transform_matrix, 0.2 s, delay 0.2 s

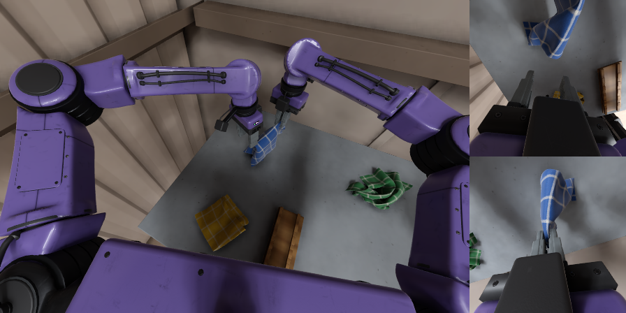R 564 -84 187, 0 1 -100, 52 85 1, 11. L 481 23 179, 4 -11 -99, -73 -69 4, 50. Base. Head 9 56. Camera 120 11 601, 55 8 -83, 15 -99 0
right matrix: -0.853 0.522 0.000 0.564 0.522 0.853 0.010 -0.084 0.005 0.009 -1.000 0.187; gripper: 0.011
left matrix: 0.687 -0.725 0.044 0.481 -0.718 -0.687 -0.111 0.023 0.110 0.045 -0.993 0.179; gripper: 0.050
base: 0.000 0.000 0.000
head: 0.151 0.978

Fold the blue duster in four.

right matrix: -0.973 0.232 0.000 0.542 0.232 0.973 0.002 -0.115 0.001 0.002 -1.000 0.236; gripper: 0.002
left matrix: 0.503 -0.864 0.011 0.484 -0.822 -0.482 -0.304 0.019 0.268 0.143 -0.953 0.191
head: 0.151 0.976
